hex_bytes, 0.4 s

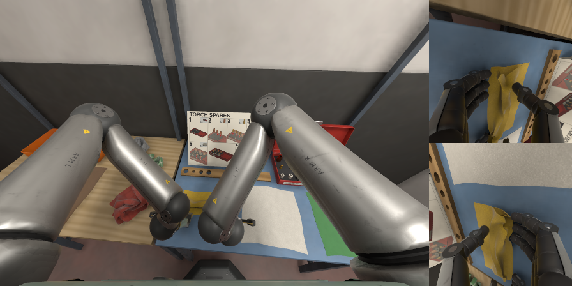R 48 637 219, 3 88 48, -6 48 -87, 41, tips 0 -30 145, 23 27 147, 0 29 147, -23 25 147. L -128 638 234, 3 87 49, 7 -49 87, 40, tips 0 30 145, 23 -25 147, 0 -28 147, -23 -28 147. Base. Head 0 45. Camera 672, 0 71 70, 100 0 0

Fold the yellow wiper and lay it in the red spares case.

7FF8137D77D2809801A3A80080080080080080080080080080080E8028027EB7D68307F97FCA428008008008007F1803800800800800800800800800800800800
